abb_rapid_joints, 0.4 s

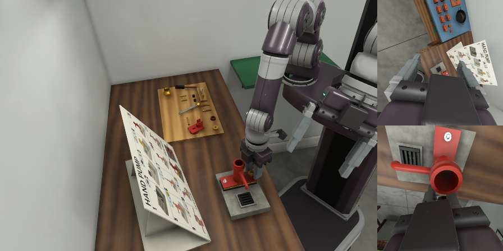R joints -17 24 38 96 0 22 24, 404 -86 64, 0 0 -100, -13 -99 0, 29. L joints -6 10 -5 103 0 41 36, 518 142 402, 51 -5 -86, 42 -86 30, 94. Torso joints 693. Base. Camera 909 292 815, -43 -62 -66, -77 63 -8
T_ROB_R: MoveAbsJ [-16.6,24.2,37.6,96.0,0.4,21.8,24.0], vmax, fine, tool0;
T_ROB_R: g_MoveTo 28.8;
T_ROB_L: MoveAbsJ [-5.9,10.5,-5.5,103.3,-0.1,41.1,35.7], vmax, fine, tool0;
T_ROB_L: g_MoveTo 94.0;
Set_torso [693.4];
Set_base [0.0,0.0,0.0];

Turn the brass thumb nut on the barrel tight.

T_ROB_R: MoveAbsJ [-15.6,24.1,37.6,96.2,0.4,21.8,-17.9], vmax, fine, tool0;
T_ROB_R: g_MoveTo 0.0;
Set_base [0.1,0.0,0.0];
